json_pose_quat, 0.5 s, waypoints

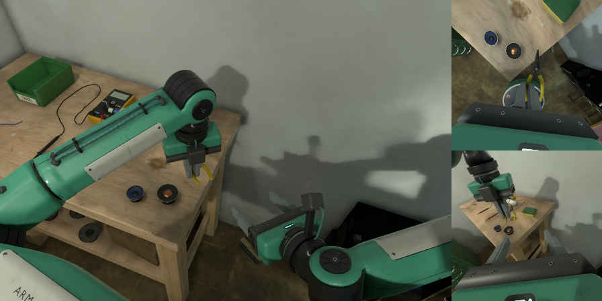R 390 304 204, 63 66 -42, 72 -69 0, 75. L 440 462 173, 1 -1 -100, 63 -78 1, 6. Camera 68 290 707, 64 17 -75, 34 -94 7
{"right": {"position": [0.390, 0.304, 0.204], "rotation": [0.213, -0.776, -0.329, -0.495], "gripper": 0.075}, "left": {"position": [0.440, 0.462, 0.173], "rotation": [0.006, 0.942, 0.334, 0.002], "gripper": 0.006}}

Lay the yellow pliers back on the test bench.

{"right": {"position": [0.371, 0.283, 0.217], "rotation": [0.211, -0.776, -0.329, -0.495], "gripper": 0.110}, "left": {"position": [0.421, 0.601, 0.145], "rotation": [0.001, 0.989, 0.147, 0.004], "gripper": 0.000}}
